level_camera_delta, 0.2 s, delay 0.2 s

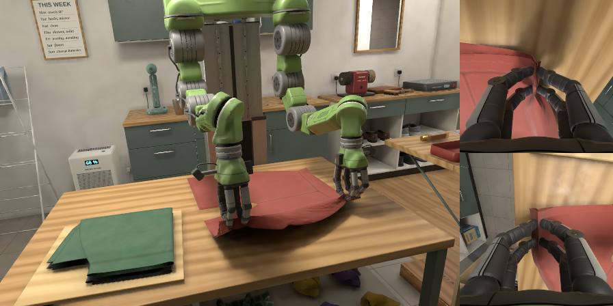R -11 377 645, 3 99 -16, -32 16 93, 0, tips 18 -4 148, 18 12 147, -18 10 148, -18 -6 148. L 338 434 848, 1 100 -8, 36 -8 -93, 1, tips 18 6 146, 18 -11 146, -18 -9 146, -18 7 147. Base. Camera 488, -2 31 95, 100 7 0

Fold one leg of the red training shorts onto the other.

R492451528490501498499t500526484i500463478m500464477r500535476 L496479509494501498499t501478487i500532482m500533479r500465477 B500500500
